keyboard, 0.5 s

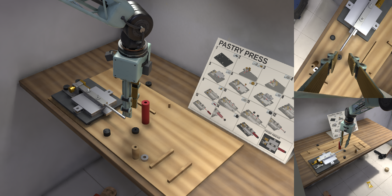R -58 725 919, -7 99 10, 34 -7 94, 40. Base. Camera 844, 0 60 80, 100 0 0

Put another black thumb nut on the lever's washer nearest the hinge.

> d16 f47 s13 k4 q27 l4
